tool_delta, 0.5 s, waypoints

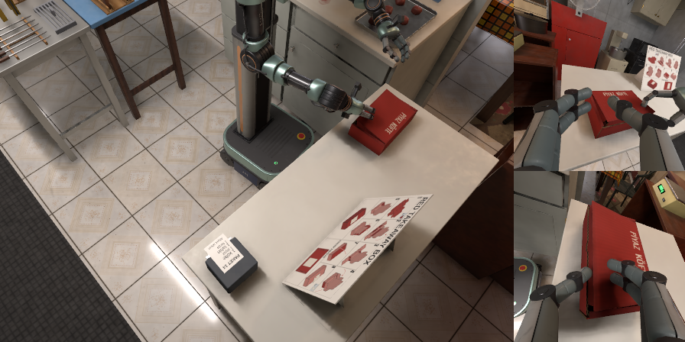R 414 1088 870, 67 68 29, 67 -39 -63, 23, tips 0 -19 144, 12 19 146, -12 23 146. L 550 994 1054, 34 27 -90, -88 -24 -41, 22, tips 0 20 145, 12 -19 146, -12 -19 146. Base. Camera 2024, 1 87 49, 100 -1 0

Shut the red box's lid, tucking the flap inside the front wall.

R498496504531507529509t500494502i500506501m500501500 L500500500500500500499t500500500i500500500m500500500 B500500500
